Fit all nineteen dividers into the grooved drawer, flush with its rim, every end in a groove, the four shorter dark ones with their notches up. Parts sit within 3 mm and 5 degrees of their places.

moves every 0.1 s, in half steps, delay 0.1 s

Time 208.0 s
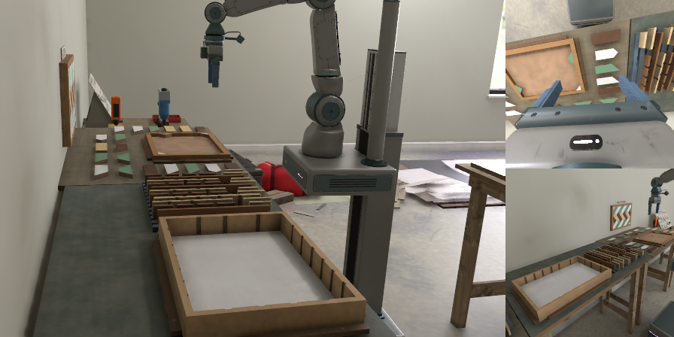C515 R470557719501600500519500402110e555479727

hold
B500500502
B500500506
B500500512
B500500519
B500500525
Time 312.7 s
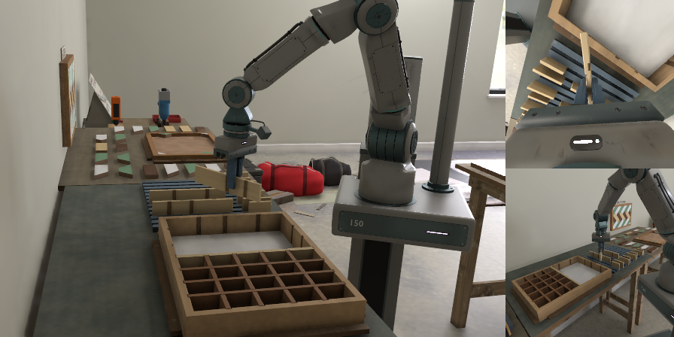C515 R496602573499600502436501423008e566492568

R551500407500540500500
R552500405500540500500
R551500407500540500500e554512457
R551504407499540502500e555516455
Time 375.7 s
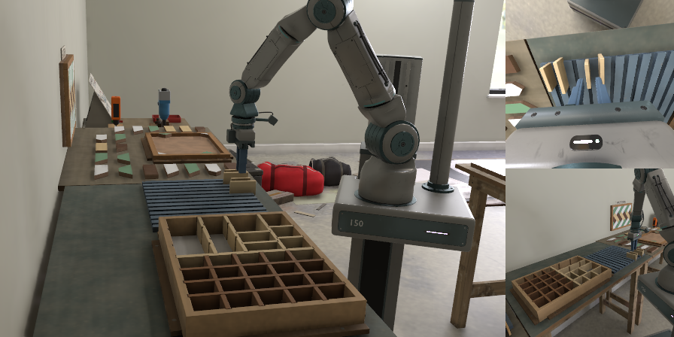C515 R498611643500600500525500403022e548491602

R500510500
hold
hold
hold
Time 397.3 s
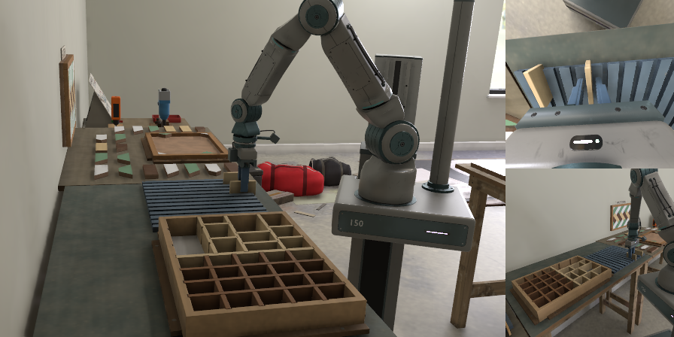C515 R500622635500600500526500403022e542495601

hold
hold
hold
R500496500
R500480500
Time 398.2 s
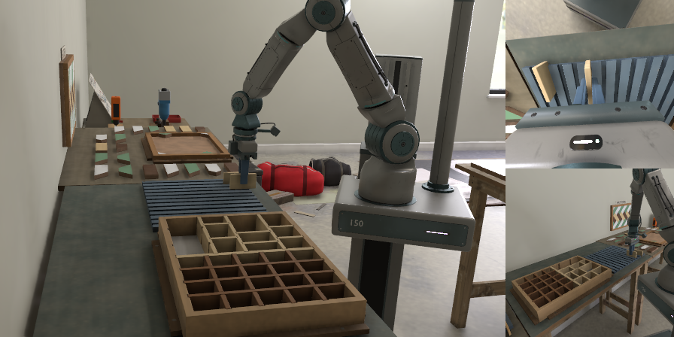C515 R500615635500600500526500403008e548491600

R485448429
R478470400e529492457
R475484389
R477494386
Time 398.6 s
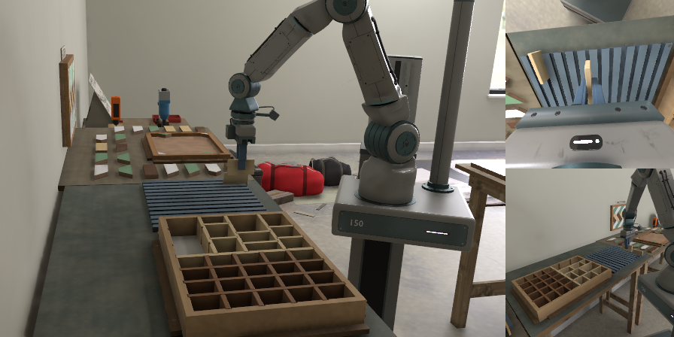C515 R497603623500600500526500403008e558487595

R476498385
R477500386
R476500385
R475500387
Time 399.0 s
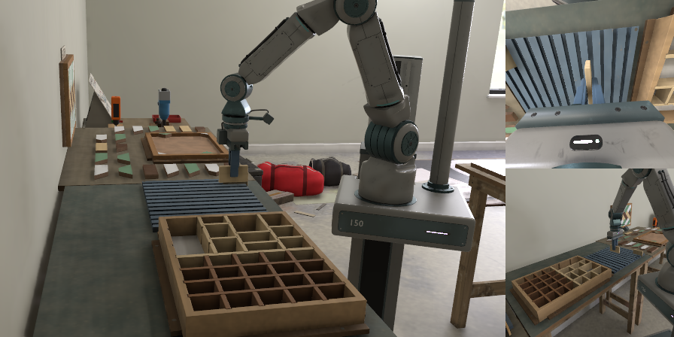C515 R493603600500600501526501403008e559488586

R475500387
R477500386
R477500386
R476500388
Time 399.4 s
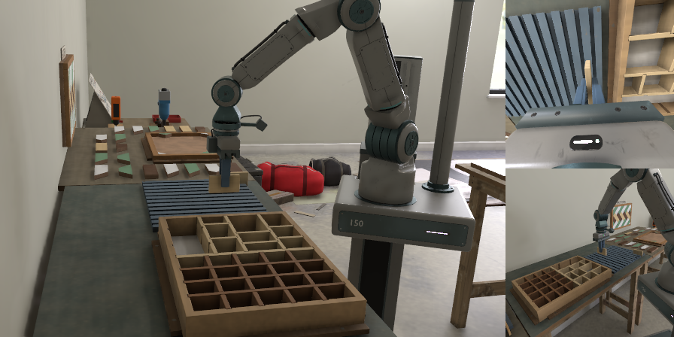C515 R488603577501600501526501403008e558492577

R476500388
R476500388
R477500386
R476500388e490540444
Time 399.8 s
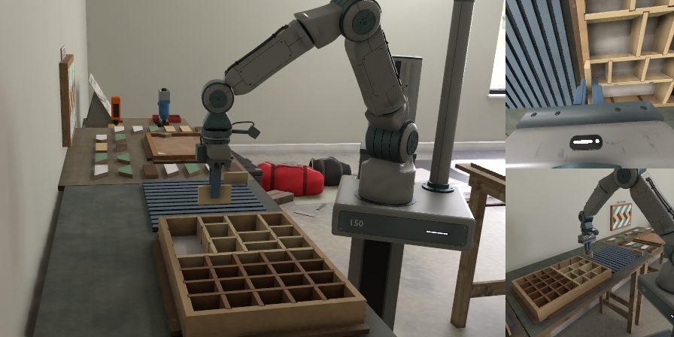C515 R483603554501600501526501403008e556497566

R476500388
R476504388
R477508390
R481516404
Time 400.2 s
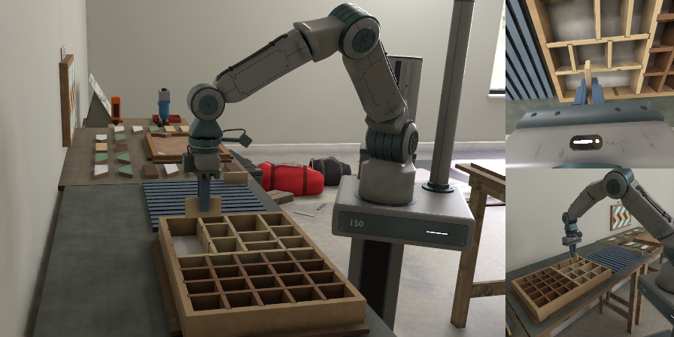C515 R479603531501600501526501403008e554506555

R484520422
R489524455
R495524481
R499516497
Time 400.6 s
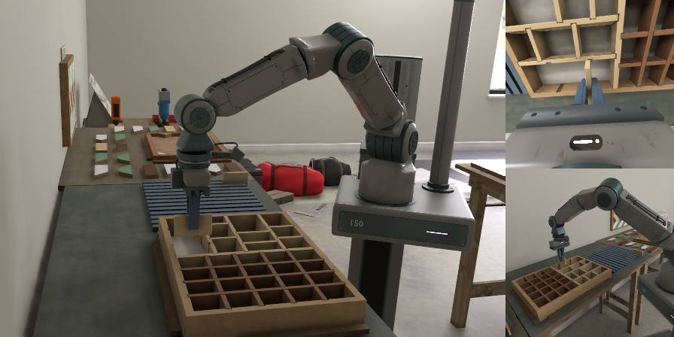C515 R476607515501600501526501403008e550516548

hold
hold
hold
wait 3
R498506499
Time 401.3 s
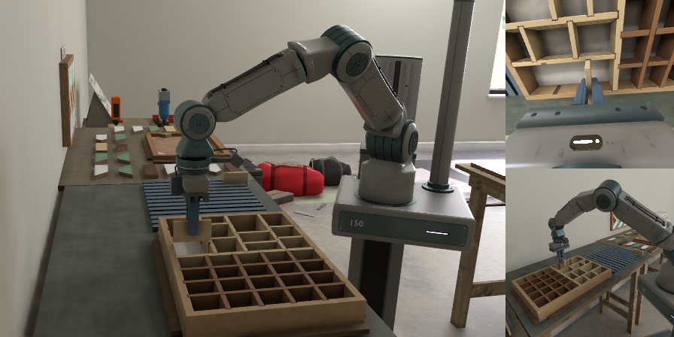C515 R476609515500600501526501403008e550516547

R498512499
R498516499
R500516500
R499520502
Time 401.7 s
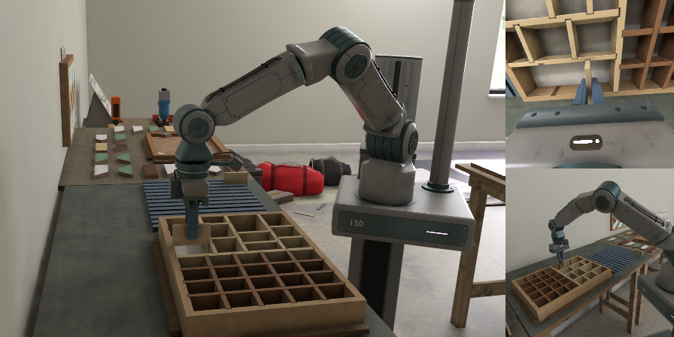C515 R475611514500600501526501403008e549517547

R500524500
R500530500
R500532500
R500530500
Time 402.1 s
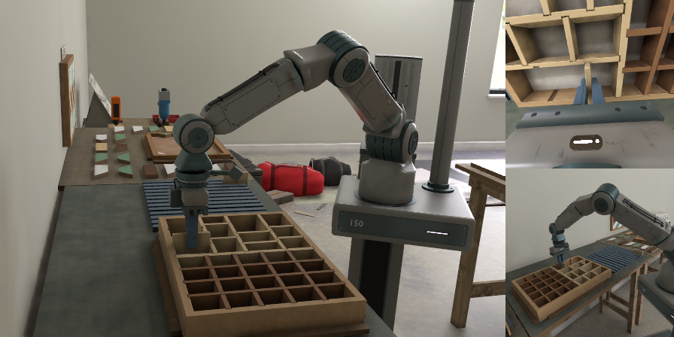C515 R475616514500600501526500403008e548519546

R500526500
R500520500
R500512500
hold
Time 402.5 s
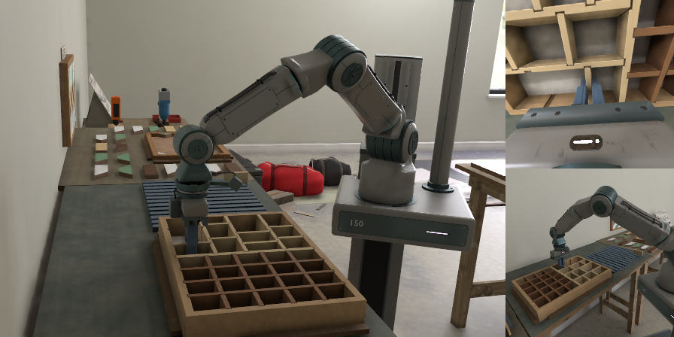C515 R475621514500600501526501403008e547522545

R500502500
hold
hold
R500500500500500500513
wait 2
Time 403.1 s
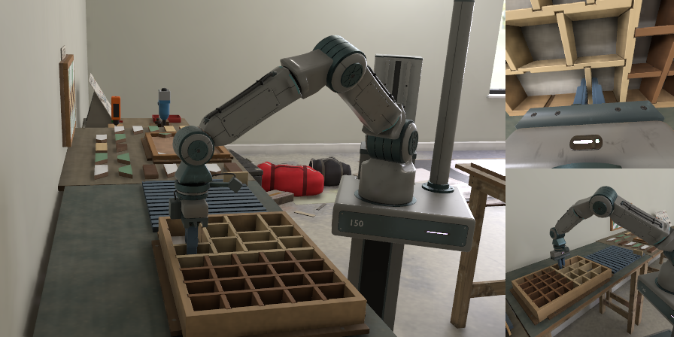C515 R475622514500600501526501403010e547522545

hold
R500496500
R500480500
R501460503
R504442521
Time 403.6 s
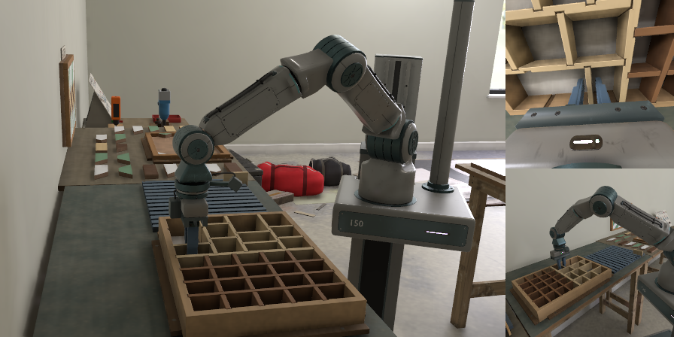C515 R475620514500600501526501403021e547521545

R507436545
R510446579
R513466602e521444544
R515484615e518450545
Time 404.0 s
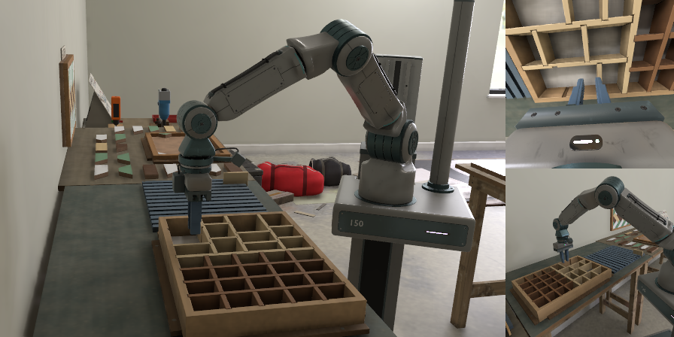C515 R476609523500600500526500403021e550512551

R514494616
R515498619
R516498617
R517498616
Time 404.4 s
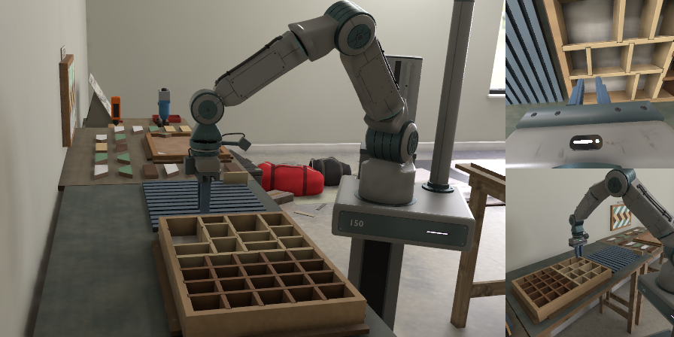C515 R479607546500600500526500403021e553502561

R516500617
R516500617
R516500617500502500500
R516500617
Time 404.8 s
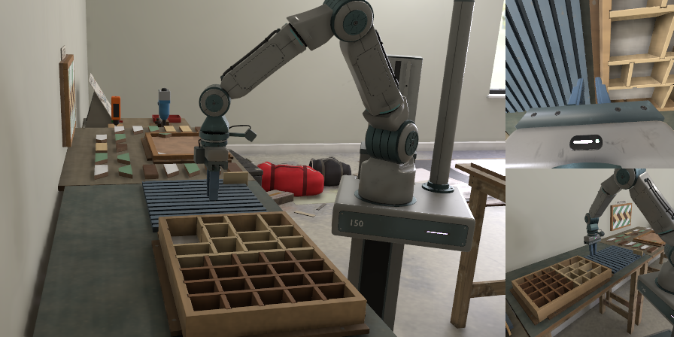C515 R482607570500600500526500403021e553496572

R514500616
R514500616
R516500617
R518500618
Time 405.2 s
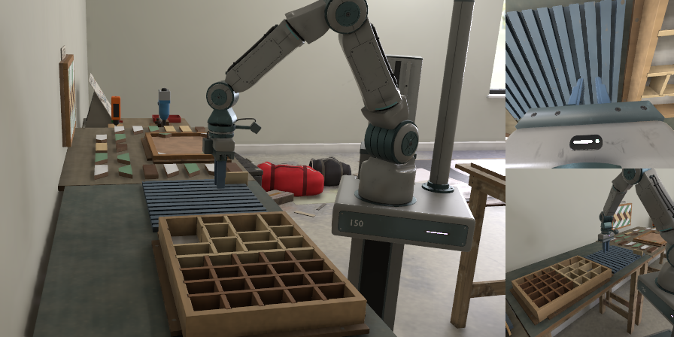C515 R485607594500600500525500403021e553492583

R516498617
R516500617
R516500617e483502538
R516500617
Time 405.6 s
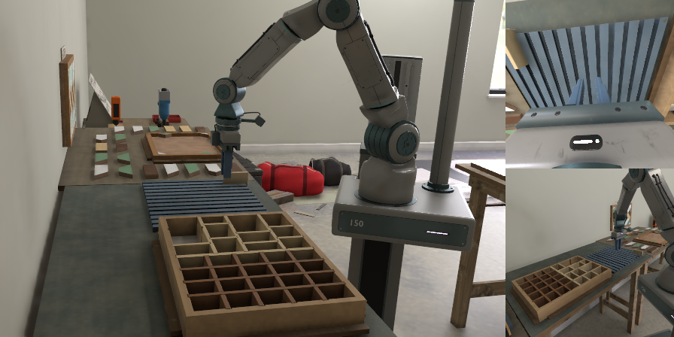C515 R488607618500600500525500403021e551491593

R515500615
R517504616
R516508613
R514516597
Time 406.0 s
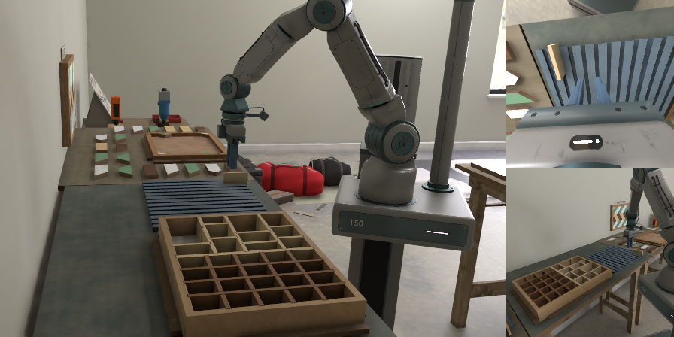C515 R491607641500600499525499403021e546492602

R509522577
R505526544
R504526518
R502516501
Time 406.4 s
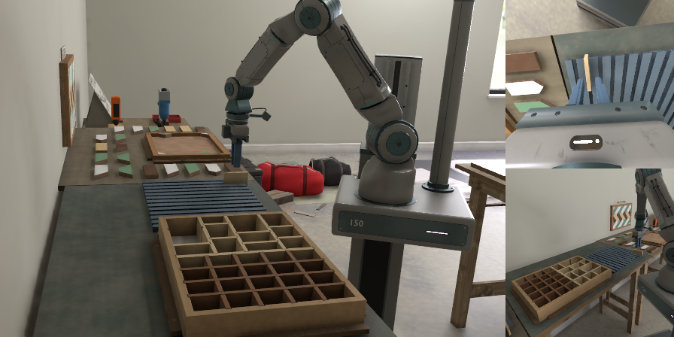C515 R493611657500600499525499403021e541496610

hold
R500500500
hold
hold
R500512500
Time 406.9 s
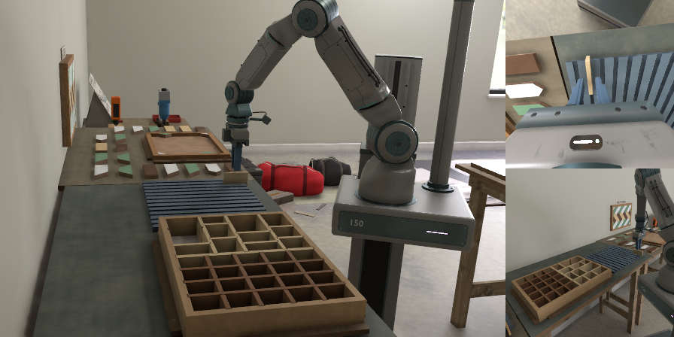C515 R494613658500600500525500403021e540496610

R500526500
R502536501501500498500
R502534501
R500530500
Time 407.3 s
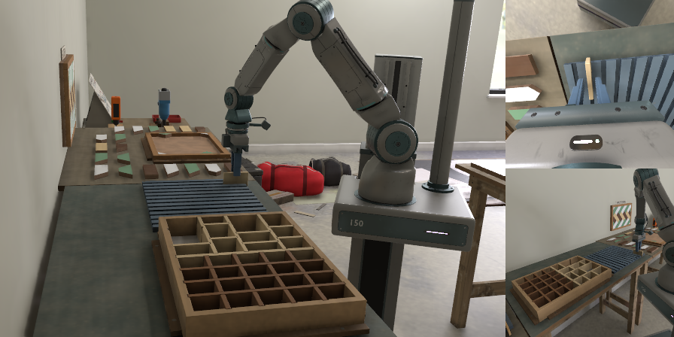C515 R494618658501600500525500403021e537498611

R500522500
R500514500
hold
hold
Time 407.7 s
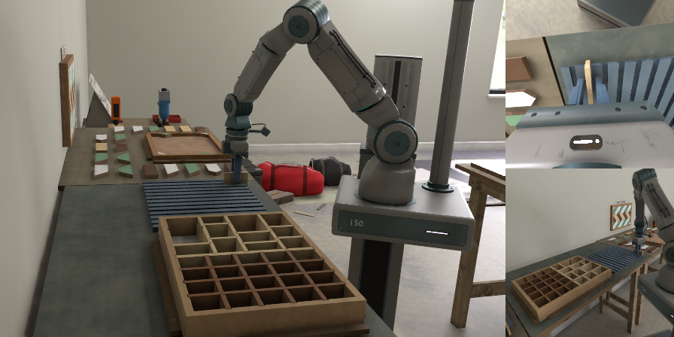C515 R494623658501600500525500403021e535501612

R500500500500500500479
hold
hold
hold
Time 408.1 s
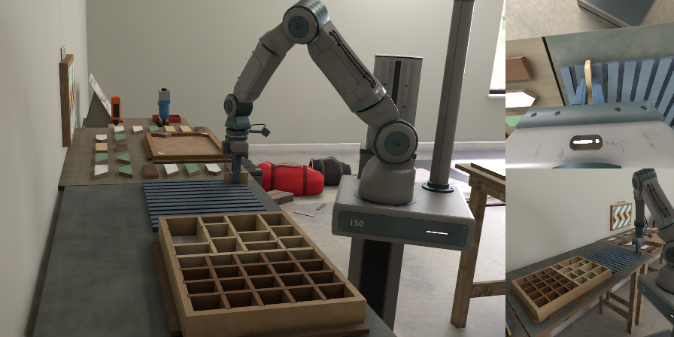C515 R494623658501600500525500403008e534501612

R500496500
R500480500
R500460500
R501434498
R498418492
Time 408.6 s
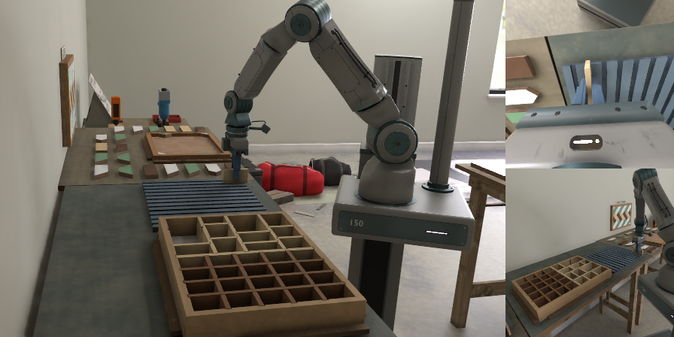C515 R494619658501600500525500403008e537499611

R492426461
R486448428
R478472400
R477484390
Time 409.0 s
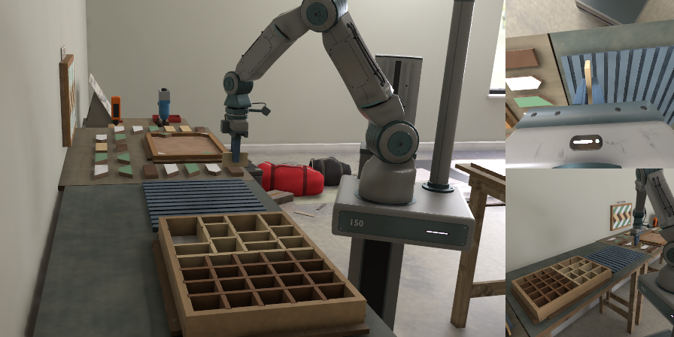C515 R492605651500600500525500403008e546492606

R476494388
R476498385
R476500385e511502449
R476500385e509504448
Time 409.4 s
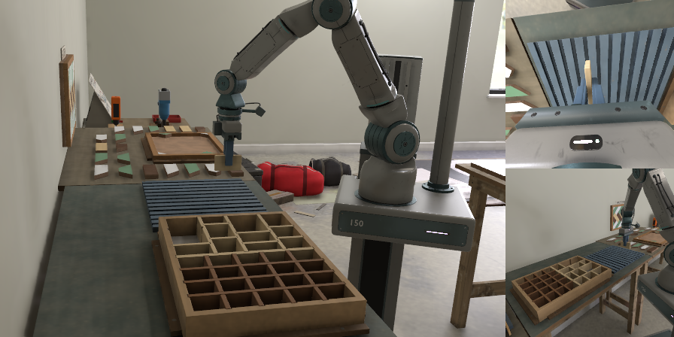C515 R488603628501600501525500403008e550491596

R476500385
R476500385
R477500386
R477500386
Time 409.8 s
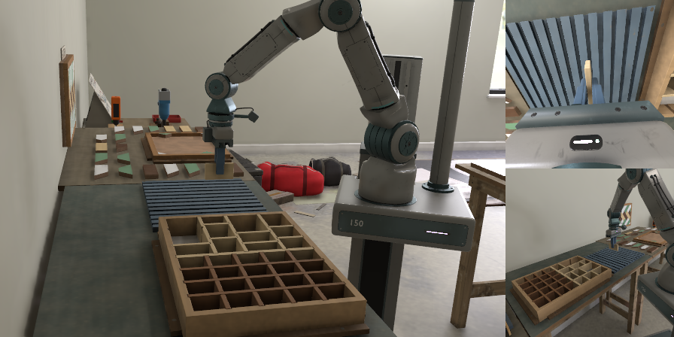C515 R483603605501600501525501403008e551492586

R475500387
R476500385
R477500386
R477500386
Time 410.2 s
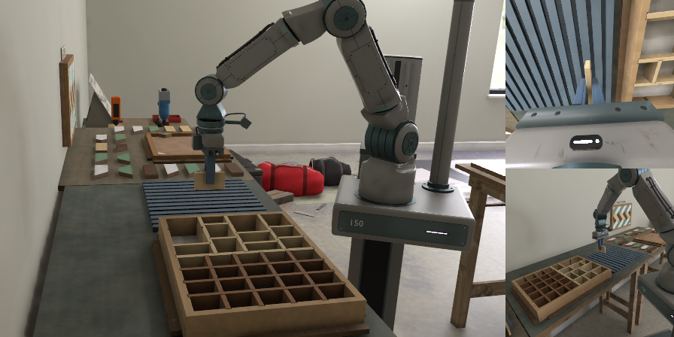C515 R478603581501600501525501403008e551495576

R476500388
R476500385
R477504386
R478508389e489542446
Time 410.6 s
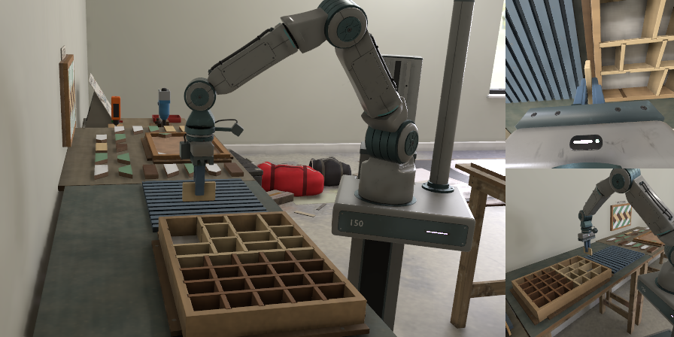C515 R474603558501600501525501403008e550501567

R481516404
R483520424
R489524455
R496524479
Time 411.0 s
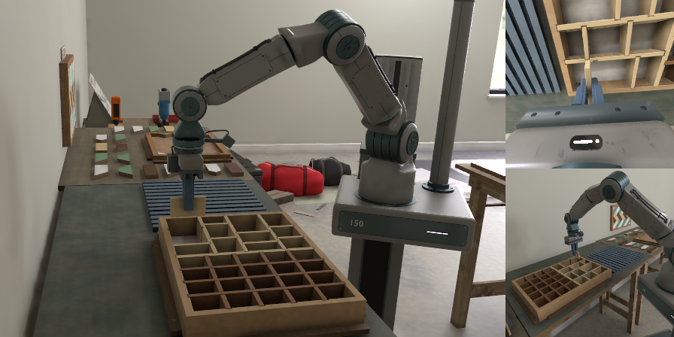C515 R470606539501600501525501403008e547510557

R500516496
hold
hold
hold
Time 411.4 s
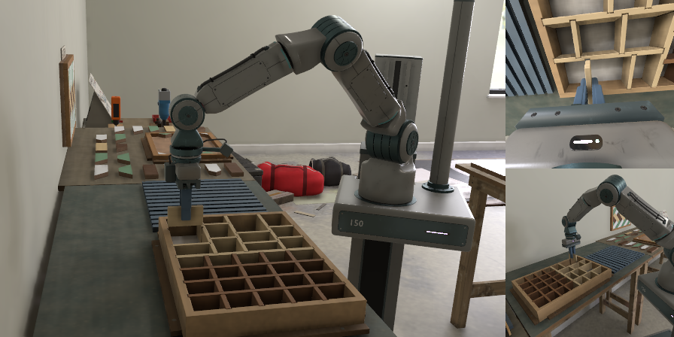C515 R470609536501600501525500403008e546512555

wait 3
R500506500500498500500
R499512502
R499516502
R500516500
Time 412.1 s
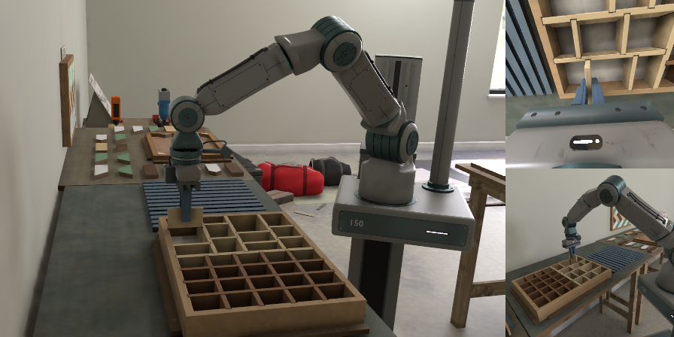C515 R469610536501600501526500403008e545512555

R501520498
R500526500
R500532500
R500532500
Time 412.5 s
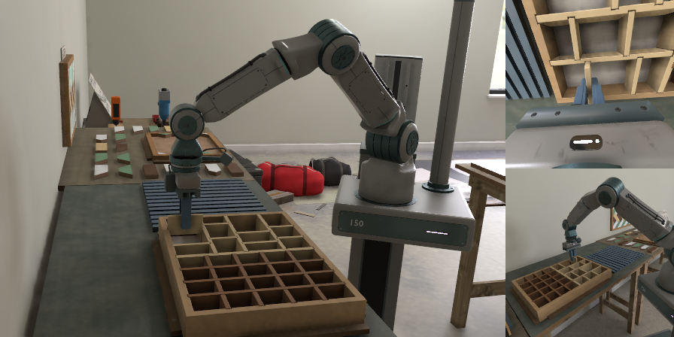C515 R469615536501600501526501403008e544514555

R500528500
R499526502
R500520500
R500512500
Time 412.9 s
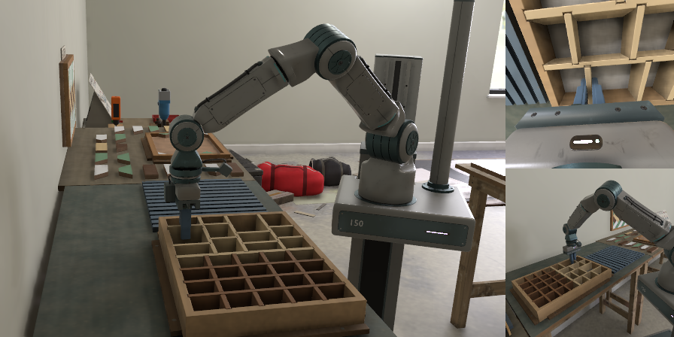C515 R469621536501600501526500403008e542516554

hold
hold
hold
R500500500500500500513
hold
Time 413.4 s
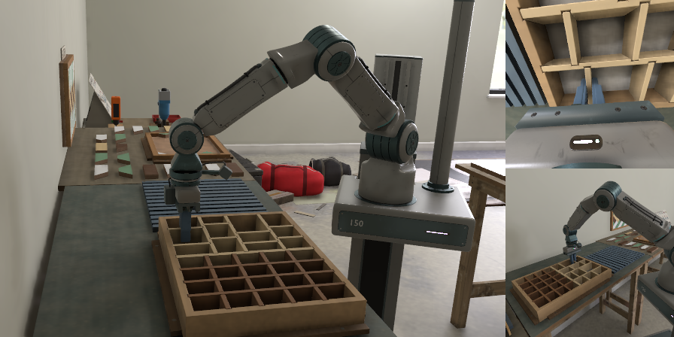C515 R469622536501600501526500403008e542517553

hold
hold
R500496500
R500488500
R500474500
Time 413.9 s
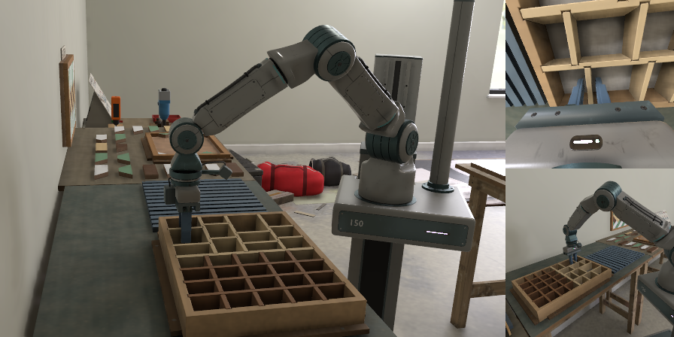C515 R469621536501600501526500403021e542517553

R502462501
R503446502
R509430505
R518416513500500500540
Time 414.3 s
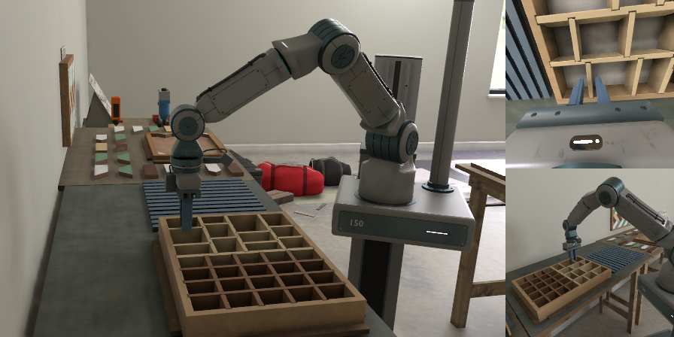C515 R470612536501600501526500403021e544514555

R536412523500500500540
R549416530500500500537
R559426538
R559446538
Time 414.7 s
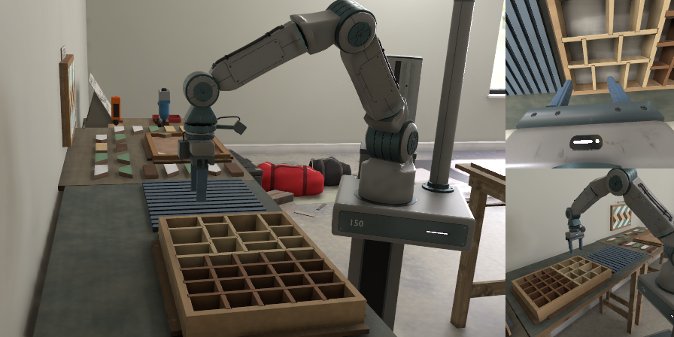C515 R477595541500600500526500403066e553502561

R548464532
R531482522
R515494511
hold
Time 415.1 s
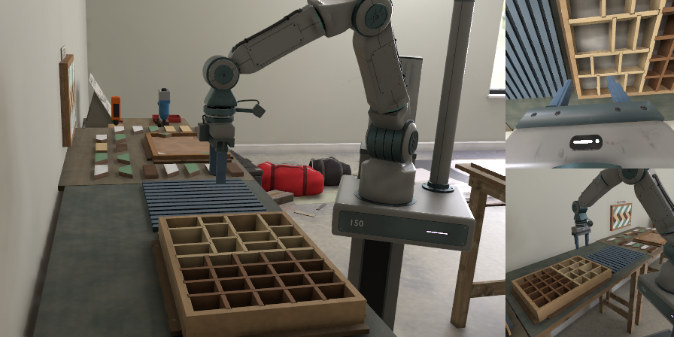C515 R486589547500600500526500403066e563493568

R500500500
hold
hold
hold
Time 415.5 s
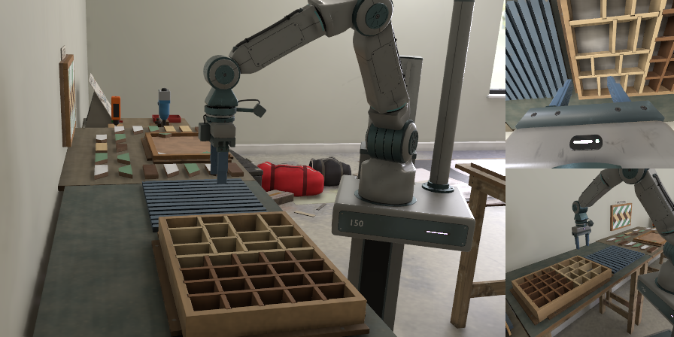C515 R486589547501600501526500403066e563493568

hold
hold
hold
hold
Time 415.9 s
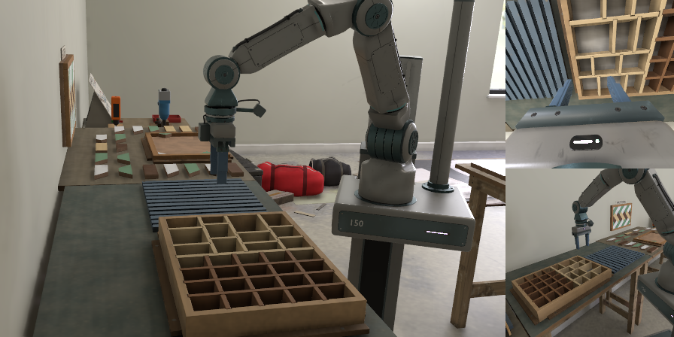C515 R486589547501600501526500403066e563493568

done
